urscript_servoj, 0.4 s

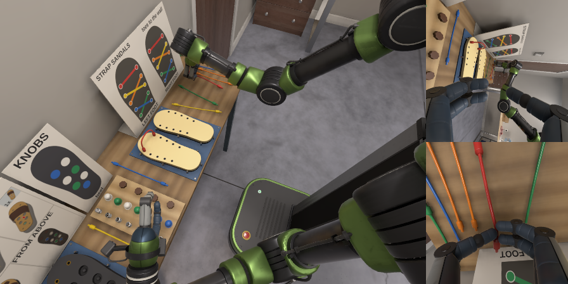R joints 1 28 79 -43 -101 -98, 641 -308 861, 5 -4 -100, 4 100 -3, 0, tips 0 -8 130, 12 7 132, -12 9 131. L joints 42 5 106 120 -98 112, 479 275 1050, 41 -87 -27, 5 -27 96, 27, tips 0 22 129, 12 -21 131, -12 -21 131. Torso joints 589. Base. Camera 303 363 1586, 16 -46 -87, -93 -37 3
servoj([0.0170, 0.4950, 1.3732, -0.7496, -1.7672, -1.7155]) # right
rq_move(255) # right
set_thumb([0.000, -0.008, 0.130]) # right
set_index([0.012, 0.007, 0.132]) # right
set_middle([-0.012, 0.009, 0.131]) # right
servoj([0.7267, 0.0808, 1.8415, 2.0912, -1.7089, 1.9527]) # left
rq_move(201) # left
set_thumb([0.000, 0.022, 0.129]) # left
set_index([0.012, -0.021, 0.131]) # left
set_middle([-0.012, -0.021, 0.131]) # left
set_torso([0.589])
set_base([0.000, 0.000, 0.0000])

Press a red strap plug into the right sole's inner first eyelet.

servoj([0.1024, 0.5408, 1.4625, -0.4577, -1.8887, -1.5783]) # right
set_thumb([0.000, -0.004, 0.128]) # right
set_index([0.012, 0.003, 0.129]) # right
set_middle([-0.012, 0.006, 0.129]) # right
set_thumb([0.000, 0.023, 0.129]) # left
set_index([0.012, -0.022, 0.131]) # left
set_base([0.000, 0.000, -0.0001])
